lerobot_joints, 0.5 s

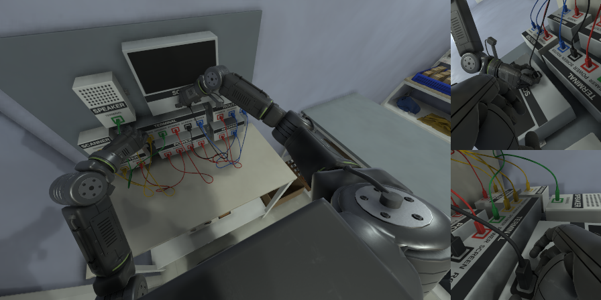R joints 62 30 -49 77 75 -57 -75, 681 -118 1191, 66 0 -76, -1 100 -1, 33, tips 13 8 92, 13 71 93, 6 37 62, -8 34 55, -18 33 48. L joints 11 2 -6 130 33 -63 -102, 539 97 1239, 98 5 -18, -5 100 0, 14, tips 14 -21 90, 14 -58 91, 5 -37 62, -8 -34 55, -18 -33 50. Torso joints 913. Base. Head -25 52. Camera 122 -32 1576, 56 -26 -79, -42 -91 0
{"right_j1.pos": 62.5, "right_j2.pos": 30.5, "right_j3.pos": -49.2, "right_j4.pos": 76.9, "right_j5.pos": 75.2, "right_j6.pos": -57.2, "right_j7.pos": -74.6, "right_grip.pos": 41, "right_thumb_x.pos": 13.0, "right_thumb_y.pos": 7.9, "right_thumb_z.pos": 91.9, "right_index_x.pos": 12.9, "right_index_y.pos": 70.8, "right_index_z.pos": 92.7, "right_middle_x.pos": 5.6, "right_middle_y.pos": 36.8, "right_middle_z.pos": 61.7, "right_ring_x.pos": -8.0, "right_ring_y.pos": 33.8, "right_ring_z.pos": 54.9, "right_little_x.pos": -18.3, "right_little_y.pos": 33.3, "right_little_z.pos": 47.8, "left_j1.pos": 10.8, "left_j2.pos": 1.8, "left_j3.pos": -6.1, "left_j4.pos": 130.3, "left_j5.pos": 33.0, "left_j6.pos": -62.6, "left_j7.pos": -101.5, "left_grip.pos": 17, "left_thumb_x.pos": 14.1, "left_thumb_y.pos": -20.8, "left_thumb_z.pos": 90.4, "left_index_x.pos": 14.1, "left_index_y.pos": -58.1, "left_index_z.pos": 91.4, "left_middle_x.pos": 5.2, "left_middle_y.pos": -36.6, "left_middle_z.pos": 62.2, "left_ring_x.pos": -8.1, "left_ring_y.pos": -34.0, "left_ring_z.pos": 55.0, "left_little_x.pos": -17.9, "left_little_y.pos": -32.9, "left_little_z.pos": 49.9, "t1.pos": 912.6, "forward.pos": 0.0, "left.pos": 0.0, "turn_left.pos": 0.0, "pan.pos": -24.9, "tilt.pos": 52.0}

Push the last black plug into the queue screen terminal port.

{"right_j1.pos": 60.3, "right_j2.pos": 41.0, "right_j3.pos": -48.4, "right_j4.pos": 97.6, "right_j5.pos": 73.5, "right_j6.pos": -58.7, "right_j7.pos": -61.7, "right_grip.pos": 41, "right_thumb_x.pos": 12.3, "right_thumb_y.pos": 8.5, "right_thumb_z.pos": 91.6, "right_index_x.pos": 12.7, "right_index_y.pos": 70.7, "right_index_z.pos": 91.9, "right_middle_x.pos": 5.6, "right_middle_y.pos": 36.9, "right_middle_z.pos": 61.7, "right_ring_x.pos": -8.0, "right_ring_y.pos": 33.7, "right_ring_z.pos": 55.3, "right_little_x.pos": -17.3, "right_little_y.pos": 33.2, "right_little_z.pos": 50.7, "left_j1.pos": 10.8, "left_j2.pos": 1.7, "left_j3.pos": -6.2, "left_j4.pos": 130.4, "left_j5.pos": 32.9, "left_j6.pos": -62.7, "left_j7.pos": -101.5, "left_grip.pos": 18, "left_thumb_x.pos": 13.7, "left_thumb_y.pos": -21.2, "left_thumb_z.pos": 90.0, "left_index_x.pos": 14.1, "left_index_y.pos": -57.9, "left_index_z.pos": 91.3, "left_middle_x.pos": 5.2, "left_middle_y.pos": -36.6, "left_middle_z.pos": 62.4, "left_ring_x.pos": -8.1, "left_ring_y.pos": -34.8, "left_ring_z.pos": 54.2, "left_little_x.pos": -17.8, "left_little_y.pos": -32.9, "left_little_z.pos": 50.0, "t1.pos": 912.4, "forward.pos": 0.0, "left.pos": 0.0, "turn_left.pos": 0.0, "pan.pos": -24.9, "tilt.pos": 52.0}
